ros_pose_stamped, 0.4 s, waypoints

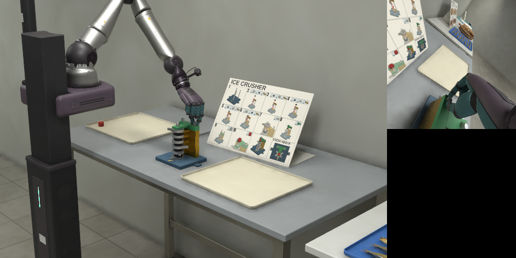R 374 -285 161, 0 0 -100, -6 -100 0, 0, tips 12 36 124, 16 58 125, 7 45 63, -10 41 57, -22 41 51. Base. Camera -1142 -1862 813, 66 69 -30, 72 -69 0
pose: {position: {x: 0.3743, y: -0.2850, z: 0.1606}, orientation: {x: -1.000, y: 0.031, z: -0.001, w: 0.001}}
gripper: {position: 0.0003}
thumb: {thumb_x: 0.0118, thumb_y: 0.0359, thumb_z: 0.1238}
index: {index_x: 0.0159, index_y: 0.0577, index_z: 0.1247}
middle: {middle_x: 0.0066, middle_y: 0.0447, middle_z: 0.0632}
ring: {ring_x: -0.0103, ring_y: 0.0414, ring_z: 0.0568}
little: {little_x: -0.0217, little_y: 0.0415, little_z: 0.0513}
base: {forward: 0.0000, left: 0.0000, turn_left: 0.000}

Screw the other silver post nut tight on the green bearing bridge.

pose: {position: {x: 0.3742, y: -0.2849, z: 0.1606}, orientation: {x: -0.981, y: 0.194, z: -0.001, w: 0.000}}
gripper: {position: 0.0000}
thumb: {thumb_x: 0.0193, thumb_y: 0.0563, thumb_z: 0.1158}
index: {index_x: 0.0189, index_y: 0.0400, index_z: 0.1176}
middle: {middle_x: 0.0066, middle_y: 0.0447, middle_z: 0.0630}
ring: {ring_x: -0.0105, ring_y: 0.0416, ring_z: 0.0568}
little: {little_x: -0.0210, little_y: 0.0407, little_z: 0.0518}
base: {forward: 0.0000, left: -0.0001, turn_left: -0.001}
